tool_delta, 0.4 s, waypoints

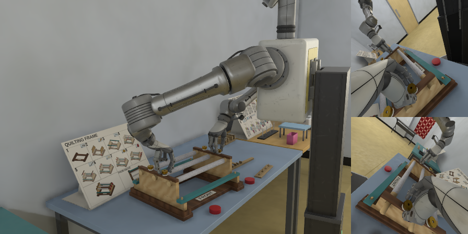R 205 559 1674, 1 100 1, -72 1 -70, 30, tips 15 27 134, 26 74 135, 7 74 135, -11 44 71. L -65 555 1408, 0 100 -1, -83 -1 -56, 30, tips 15 -28 134, 26 -74 135, 7 -74 136, -11 -44 71. Base. Camera 739, -1 22 98, 100 3 0

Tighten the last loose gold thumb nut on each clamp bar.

R500500497499500414501t500499500i500499500r500500500 L501500501501499413501t500501500i500500500m500500500r500500500 B500500500
